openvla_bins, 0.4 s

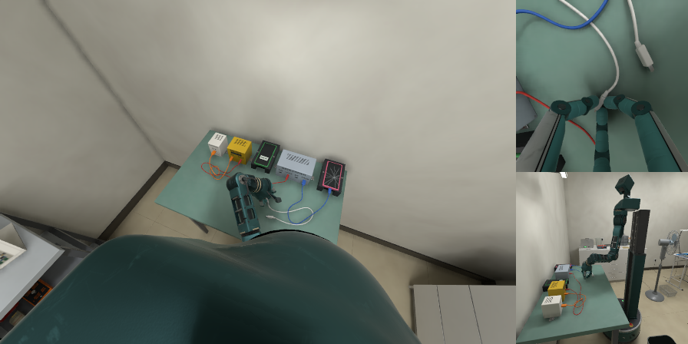R 36 124 824, 19 48 86, -92 38 0, 9, tips 0 -14 153, 10 6 151, -11 6 152. Base. Head 30 57. Camera 783, 0 -54 -84

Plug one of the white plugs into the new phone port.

126 126 136 129 142 149 0 128 128 128 128 128 128 128 128 128 128 128 128 128 128
